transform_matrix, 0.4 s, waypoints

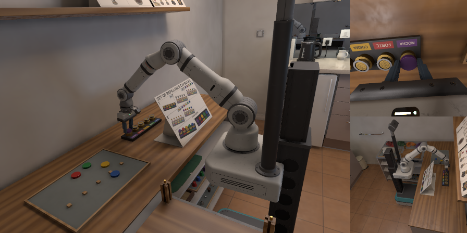R 698 48 57, 12 0 -99, 3 100 0, 40. Base. Camera -135 900 625, 47 -79 -40, -87 -48 -8
matrix: -0.992 0.027 0.120 0.698 0.027 1.000 0.001 0.048 -0.119 0.004 -0.993 0.057; gripper: 0.040
base: 0.000 0.000 0.000

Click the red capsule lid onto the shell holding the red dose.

matrix: -0.992 0.027 0.119 0.697 0.027 1.000 0.001 0.049 -0.119 0.004 -0.993 0.068; gripper: 0.055
